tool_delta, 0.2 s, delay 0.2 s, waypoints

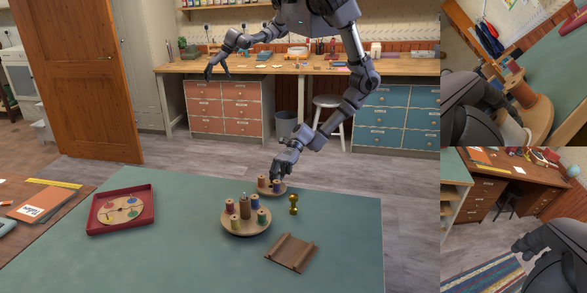R -53 488 1769, 0 100 0, -97 0 -22, 96, tips 15 -12 123, 26 105 124, 5 106 125, -16 106 122, -40 102 103. L 156 740 1137, -27 90 -33, 57 43 70, 29, tips 15 -24 124, 22 -68 125, 5 -67 125, -11 -40 58, -27 -38 54. Base. Camera 763, -4 45 89, 100 9 0

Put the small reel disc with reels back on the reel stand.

R500500500 L498451457500500501486t501487497i499506499m500507498r500499498l500499498 B500500500
